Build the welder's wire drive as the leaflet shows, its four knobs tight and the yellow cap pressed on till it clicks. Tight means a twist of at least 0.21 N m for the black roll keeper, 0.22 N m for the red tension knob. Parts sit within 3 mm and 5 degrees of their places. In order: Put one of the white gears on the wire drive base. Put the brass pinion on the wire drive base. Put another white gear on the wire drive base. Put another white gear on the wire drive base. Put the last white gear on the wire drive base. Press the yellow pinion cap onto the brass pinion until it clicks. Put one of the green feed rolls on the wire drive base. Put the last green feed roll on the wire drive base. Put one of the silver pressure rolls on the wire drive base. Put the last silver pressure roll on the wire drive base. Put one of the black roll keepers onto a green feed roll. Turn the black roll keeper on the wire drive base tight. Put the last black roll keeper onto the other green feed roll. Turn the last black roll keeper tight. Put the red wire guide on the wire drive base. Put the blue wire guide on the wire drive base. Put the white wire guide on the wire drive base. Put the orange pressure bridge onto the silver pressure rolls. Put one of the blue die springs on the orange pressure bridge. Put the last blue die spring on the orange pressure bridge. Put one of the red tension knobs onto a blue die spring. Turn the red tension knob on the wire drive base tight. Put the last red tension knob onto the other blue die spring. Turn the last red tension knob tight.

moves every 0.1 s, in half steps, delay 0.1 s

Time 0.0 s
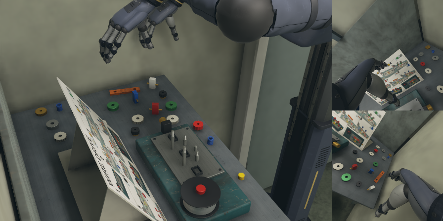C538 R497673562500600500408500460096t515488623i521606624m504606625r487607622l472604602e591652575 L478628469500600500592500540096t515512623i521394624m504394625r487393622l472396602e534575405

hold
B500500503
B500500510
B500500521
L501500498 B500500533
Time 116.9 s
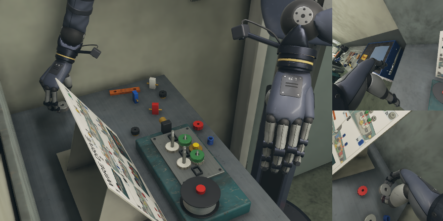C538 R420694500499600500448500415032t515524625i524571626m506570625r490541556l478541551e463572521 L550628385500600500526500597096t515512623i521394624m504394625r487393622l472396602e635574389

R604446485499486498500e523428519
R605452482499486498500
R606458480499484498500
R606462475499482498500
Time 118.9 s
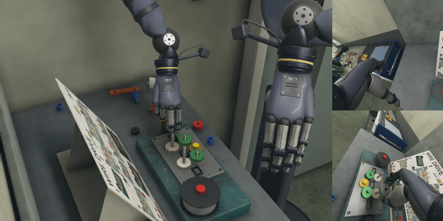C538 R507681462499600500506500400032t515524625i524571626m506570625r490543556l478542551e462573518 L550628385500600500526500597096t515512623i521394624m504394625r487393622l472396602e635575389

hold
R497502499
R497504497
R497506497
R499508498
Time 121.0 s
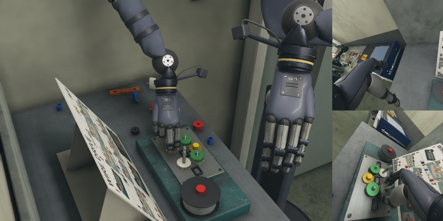C538 R506697461499600500506500400032t515524625i524571626m506570625r490543556l478542551e462589519 L550628385500600500526500597096t515512623i521394624m504394625r487393622l472396602e635575389

R500502500t500499500i500501500m500501500
Rt500498500i500502500m501502500
Rt500497500i500503500m500503500
Rt500496500i500504500m500504500
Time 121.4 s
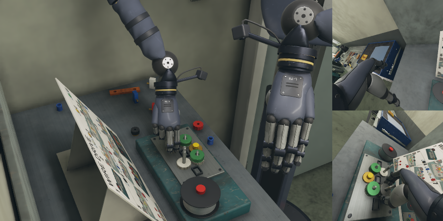C538 R506699461499600500506500400035t516522625i524573626m506572625r490543556l478542551e462590519 L550628385500600500526500597096t515512623i521394624m504394625r487393622l472396602e635575389

Rt500494500i500505500m500506500r500498504l500498504
Rm500504500r500499504l500499503
Rr500498507l501498506
Ri499500500
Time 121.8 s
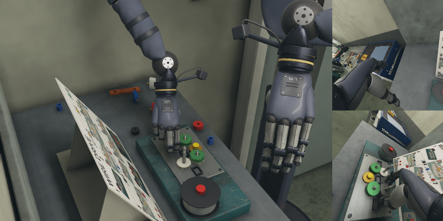C538 R506699461499600500506500400045t515517625i524577626m506577625r490542558l478541553e462590519 L550628385500600500526500597096t515512623i521394624m504394625r487393622l472396602e635575389

Rr500500504l500500503
Rr500500502l500500502
Rr500500502l500500502
hold
Rr500500501
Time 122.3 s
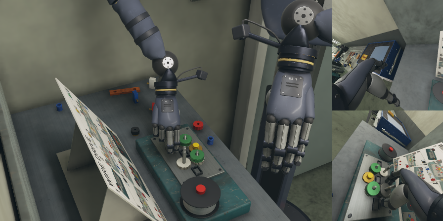C538 R506699461499600500506500400047t515515625i523578626m506578625r490541565l478539559e462590519 L550628385500600500526500597096t515512623i521394624m504394625r487393622l472396602e635575389

R500496500
R500480500
R502460499t500496500i500504500m500504501
R500442500
R499434503m500503500
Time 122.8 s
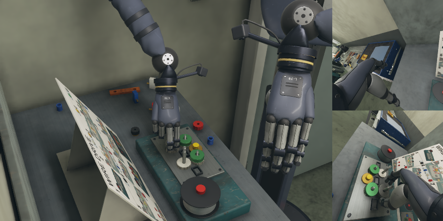C538 R506694461499600500506500400049t515515625i523579626m506578625r490541565l478539559e462586519 L550628385500600500526500597096t515512623i521394624m504394625r487393622l472396602e635575389

R492438507500504500500
R480450514500508500500
R456466530500518500500
R437480546502526499500e513436512
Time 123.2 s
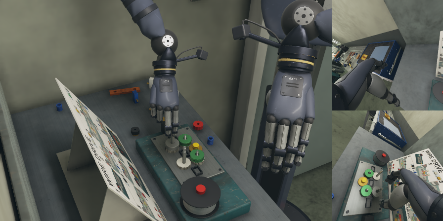C538 R504682463499600500503500400055t515512625i523582626m506581625r490541565l478539559e462572518 L550628385500600500526500597096t515512623i521394624m504394625r487393622l472396602e635575389

R422492559501534497500
R414502566499538498500
R409510570500538500500
R411516567500538500500
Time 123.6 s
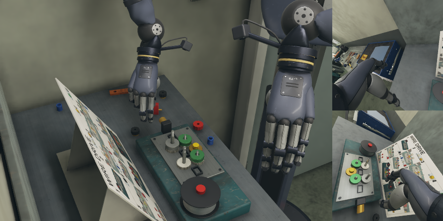C538 R488679474500600500480500402055t515512625i523582626m506581625r490541565l478539559e465560520 L550628385500600500526500597096t515512623i521394624m504394625r487393622l472396602e635574389

R410518566500538500500
R410520566501538502500
R411522567501540502500
R412524567502540499500
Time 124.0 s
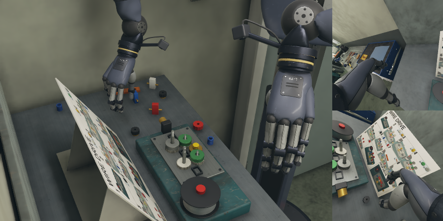C538 R471682487500600500457500410055t515512625i523582626m506581625r490541565l478539559e466558522 L550628385500600500526500597096t515512623i521394624m504394625r487393622l472396602e635574389

R412526567502538499500
R414528566500538500500
R414532564501538502500
R415534563501536502500
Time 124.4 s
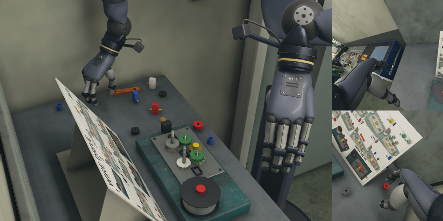C538 R452688501501600500433501426055t515512625i523582626m506581625r490541565l478539559e465562522 L550628385500600500526500597096t515512623i521394624m504394625r487393622l472396602e635574389

R418540560501534502500
R427544555501532502500
R442546544502526499500
R459544533502518499500
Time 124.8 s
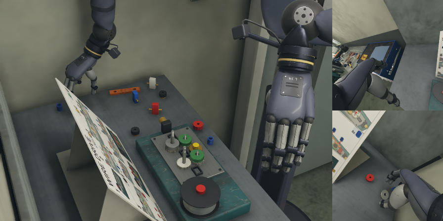C538 R432697515500600499415500448055t515512625i523582626m506581625r490541565l478539559e463572522 L550628385500600500526500597096t515512623i521394624m504394625r487393622l472396602e635574389

R479538517501510502500
R492528507501506502500
R499514503
hold
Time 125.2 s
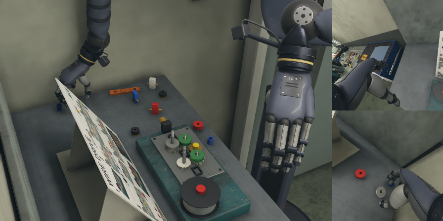C538 R426705520501600500410500456055t515512625i523582626m506581625r490541565l478539559e462581521 L550628385500600500526500597096t515512623i521394624m504394625r487393622l472396602e635574389

hold
R502512499t500501500
R500524500t500506500i500498500m500497500
R501532502t500503500m500498500
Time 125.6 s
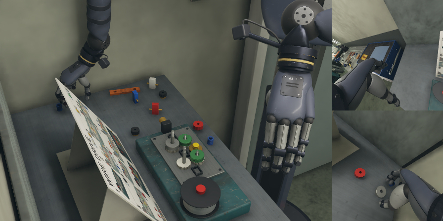C538 R426706520500600500410500456055t515512625i523582626m506581625r490541565l478539559e462583521 L550628385500600500526500597096t515512623i521394624m504394625r487393622l472396602e635574389

R501530502501500502500t500506500i500497500m500497500
R502524499t500502500i500497500m500497500
R502516499t500504500m500498500
R500508500t500510498i500494499m500495499r500500498l501500498
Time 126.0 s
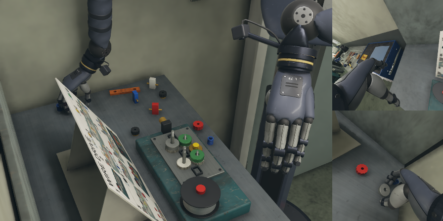C538 R426713520500600500410500456046t516517625i523579626m506578625r490541565l478539559e463589520 L550628385500600500526500597096t515512623i521394624m504394625r487393622l472396602e635574389

Rt499500500i500498500m500499500r500500501l501500500
hold
Rt500497500i500497500m500497500
Ri500495500m500495500l500500501
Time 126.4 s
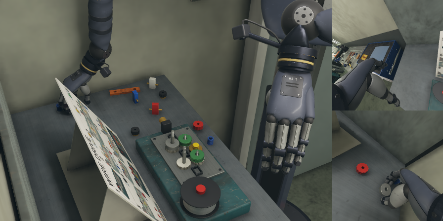C538 R426714520500600500410500456039t515521624i523575625m506575625r490541565l479539558e463590520 L550628385500600500526500597096t515512623i521394624m504394625r487393622l472396602e635574389

Rt501500500i500495500
Rt500499500i500501500m500496500
Rm500495500
hold
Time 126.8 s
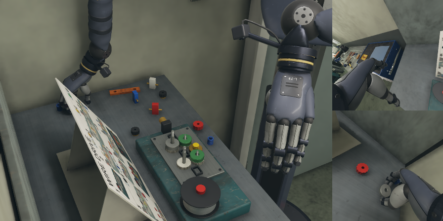C538 R426714520500600500410500456037t515519624i523572626m506571625r490541566l479539560e463590520 L550628385500600500526500597096t515512623i521394624m504394625r487393622l472396602e635574389

Rt500504500i500496500m500499500r500500499
Rt500509499i500493499m500499499r500500497l500500498
Ri500494499
Rt500508499i500496499m500496498r500500497l501500497
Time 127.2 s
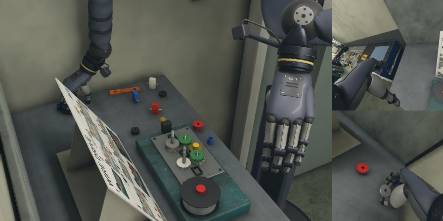C538 R426714520500600500410500456036t515519624i523571625m506569625r490541566l479539560e463590520 L550628385500600500526500597096t515512623i521394624m504394625r487393622l472396602e635574389

Rt501509498i499495499m500494498r500500497
Rt501511498i499494499r500500497l501500498
Rm499494498r500500497l500500498
R500496500t501511498r500500497l500500498
R500480500l500500498
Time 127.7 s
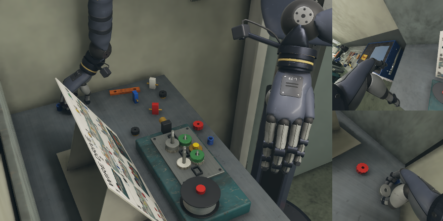C538 R426714520500600500410500456033t515521624i523569625m506568625r490541561l479539555e463590520 L550628385500600500526500597096t515512623i521394624m504394625r487393622l472396602e635574389

R502458499m500495499r500501497l500501498
R510438492500494500500
R519424484500488500500t501512498l500501498
R536416471500478500500t501514498i499493499m500493498r499501498
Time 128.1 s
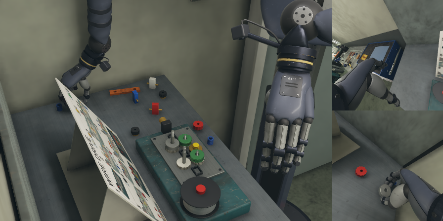C538 R427706519500600500411500455032t515521624i523569625m506568625r490541558l479540553e462582521 L550628385500600500526500597096t515512623i521394624m504394625r487393622l472396602e635574389

R548416459500470500500t501516497i499492498l500501499
R556424452499464498500i499491498m500492497r499501499l500501499e516422513
R559434447499462498500t501516496r500501499
R561444448499460498500
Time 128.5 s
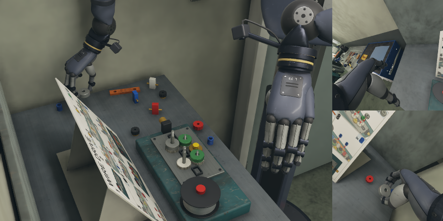C538 R436689512499600501422500438032t515522624i523569625m506568625r490542556l478541551e464564522 L550628385500600500526500597096t515512623i521394624m504394625r487393622l472396602e635574389

R561452448499460498500
R561458448499460498500
R561462448499460498500
R561466448500460500500
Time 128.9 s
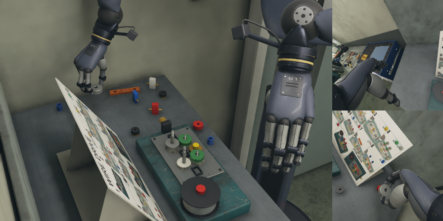C538 R449679501499600501442500418032t515522624i523569625m506568625r490543556l478542551e468552523 L550628385500600500526500597096t515512623i521394624m504394625r487393622l472396602e635574389

R561470448500462500500
R561476448499462498500
R559480449499462498500
R559482449499460498500
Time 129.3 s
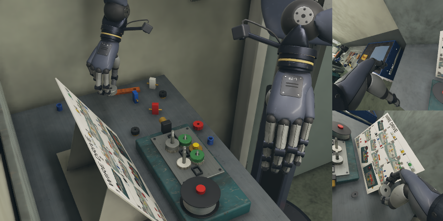C538 R462672490499600501468500405032t515522624i523569625m506568625r490543556l478542551e470546522 L550628385500600500526500597096t515512623i521394624m504394625r487393622l472396602e635574389

R559484449500460500500
R561488448500462500500
R561490448499462498500
R562494450499462498500
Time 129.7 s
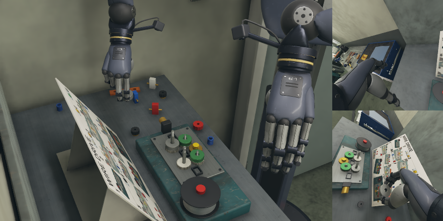C538 R475669479499600501496501400032t515522624i523569625m506568625r490543556l478542551e471544521 L550628385500600500526500597096t515512623i521394624m504394625r487393622l472396602e635574389

R560496451499462498500
R559498449499462498500
R559502449500462500500
R561506448500462500500
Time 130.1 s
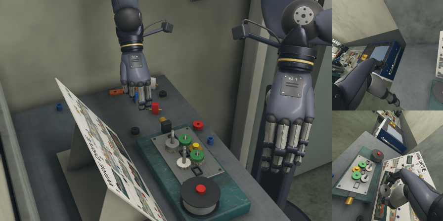C538 R487668468500600501525501403032t515522624i523569625m506568625r490543556l478542551e469547520 L550628385500600500526500597096t515512623i521394624m504394625r487393622l472396602e635574389

R563508447499462498500e480562510
R563510447499462498500e480578510
R561516448498462501500
R558522451500464500500
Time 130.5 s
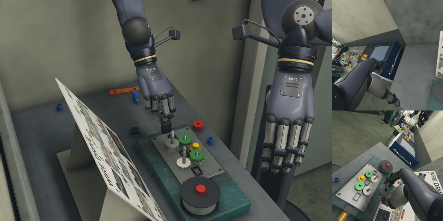C538 R500670457500600501551501414032t515522624i523569625m506568625r490543556l478542551e465560521 L550628385500600500526500597096t515512623i521394624m504394625r487393622l472396602e635574389

R553528455500466500500
R546534463500472500500
R536538471499478498500
R521534483499486498500
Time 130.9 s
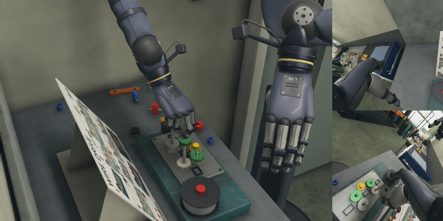C538 R511676448499600501571501429032t515522624i523569625m506568625r490543556l478542551e461580517 L550628385500600500526500597096t515512623i521394624m504394625r487393622l472396602e635574389

R510526492
R504514499
hold
hold
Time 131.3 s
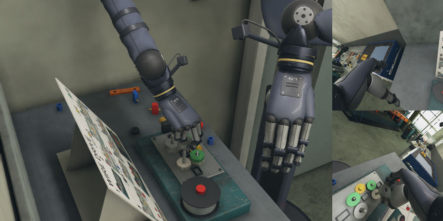C538 R514682445500600501575500434032t515522624i523569625m506568625r490543556l478542551e461589515 L550628385500600500526500597096t515512623i521394624m504394625r487393622l472396602e635574389

hold
R500500500
R501502497
R500506496
R500506496
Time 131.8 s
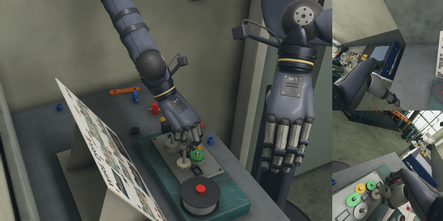C538 R514682445500600501575500434032t515522624i523569625m506568625r490543556l478542551e461589515 L550628385500600500526500597096t515512623i521394624m504394625r487393622l472396602e635574389

R500508500
R500508500
R500508500
R500506500
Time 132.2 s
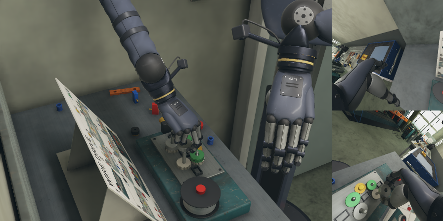C538 R514684445500600501575500434032t515522624i523569625m506568625r490543556l478542551e462591515 L550628385500600500526500597096t515512623i521394624m504394625r487393622l472396602e635574389

R501506502m500493498
hold
hold
hold
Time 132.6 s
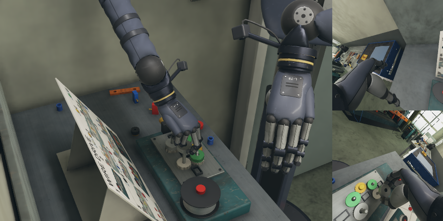C538 R514686445500600501575500434032t515522624i523569625m506568625r490543556l478542551e462592515 L550628385500600500526500597096t515512623i521394624m504394625r487393622l472396602e635574389

R502510499
R500522500
R500534500
R500538500
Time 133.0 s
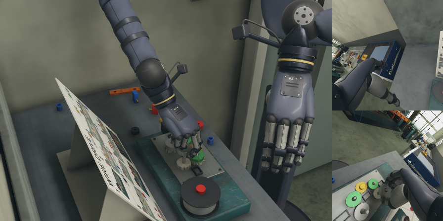C538 R514689445500600500575500434032t515522624i523569625m506568625r490543556l478542551e462594514 L550628385500600500526500597096t515512623i521394624m504394625r487393622l472396602e635574389

R500538500
R500532500
R500524500
R501518502t501512497i499493498m500495498
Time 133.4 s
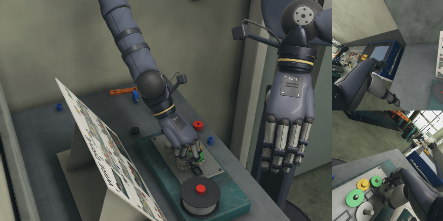C538 R514697445500600501575500434032t515522624i523569625m506568625r490543556l478542551e463600513 L550628385500600500526500597096t515512623i521394624m504394625r487393622l472396602e635574389

R500510500t500504499i500498499m500498499
Rt500499500i500501500m500501500
Rt500498500i500502500m500502500
Rt500497500i500503500m500503500
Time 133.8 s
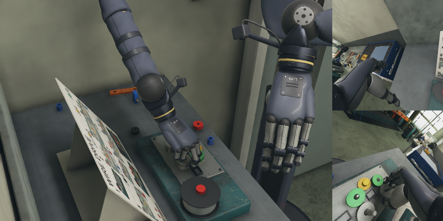C538 R514699445500600501575500434035t515520624i524570625m506569625r490543556l478542551e464602513 L550628385500600500526500597096t515512623i521394624m504394625r487393622l472396602e635574389

Rt500496500i500504500m500504500
Rt500495500i500506500m500507500r500500503l500498504
Rt500498500m500506500r500499503l500499503
Rr500498507l501498506
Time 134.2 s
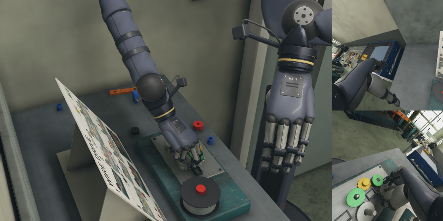C538 R514698445500600500575500434045t515516624i524576625m506575625r490542557l478540553e464602513 L550628385500600500526500597096t515512623i521394624m504394625r487393622l472396602e635574389

Rr500499503l501499504
Rr500500502l500500503
Rr500500502l500500502
hold
Rr500500502
Rr500500502l501500501
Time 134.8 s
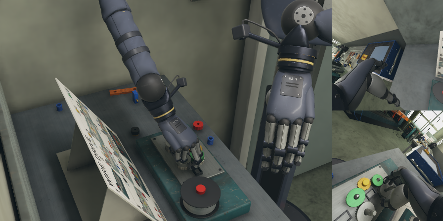C538 R514698445500600500575500434047t515516624i524577625m506578625r490541563l478539558e464602513 L550628385500600500526500597096t515512623i521394624m504394625r487393622l472396602e635574389

R501496502r500500502
R501482502
R500464500r500499501
R502444499t501505500i500498500m500498500
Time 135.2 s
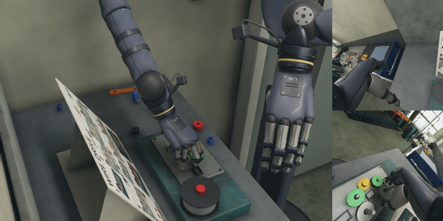C538 R514696445500600500575500434047t515516624i524577625m506578625r490541565l479539559e463601513 L550628385500600500526500597096t515512623i521394624m504394625r487393622l472396602e635574389

R501430502500498500500t500502500
R495422509500494500500t501506500i500497500m500497500
R486424518500490500500t500499500i500499500m500499500
R473434536500482500500
